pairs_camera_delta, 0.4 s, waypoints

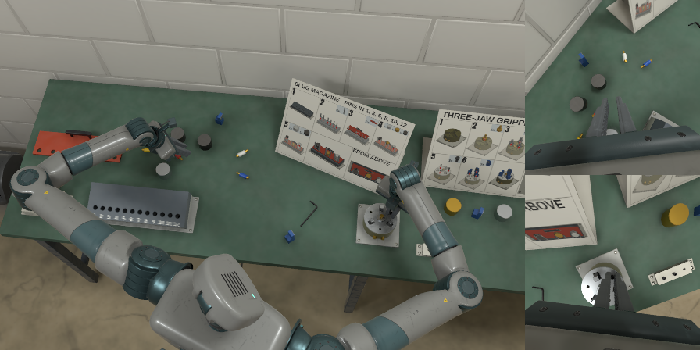R 417 121 1857, 6 42 90, 77 55 -31, 9. L -264 -85 1953, 40 17 90, 53 76 -38, 19. Base. Camera 1846, -5 -42 -91

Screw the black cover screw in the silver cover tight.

R: position x=+1 y=-1 z=+0 rotation rx=+3.7 ry=+24.1 rz=+51.5 grip=-8 | L: position x=+0 y=+0 z=+0 rotation rx=+0.0 ry=-0.1 rz=+0.0 | base forward=+0 left=+0 turn_left=+0.0
